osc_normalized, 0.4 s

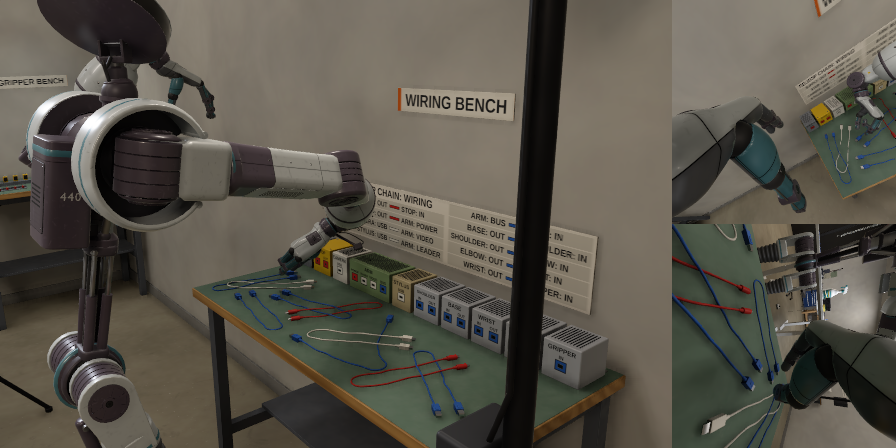R 590 262 95, -18 68 -71, -97 -24 2, 14, tips 22 34 153, 23 82 155, 9 54 93. L 424 535 562, 0 0 -100, -100 0 0, 119, tips 21 14 152, 30 -130 154, 6 -130 154. Base. Camera -370 -1276 739, 58 77 -27, 80 -60 -2

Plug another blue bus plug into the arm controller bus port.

[0.031, 0.064, -0.006, 0.004, 0.005, 0.008, 0.76, 0.000, 0.000, 0.000, 0.000, 0.000, 0.000, 0.000, 0.000, 0.000, 0.000, 0.000, 0.000, 0.000, 0.000, 0.000, -1.00, 0.000, 0.000, 0.000, 0.000, 0.000, 0.000, 0.000, 0.000, 0.000, 0.000, 0.000, 0.000]
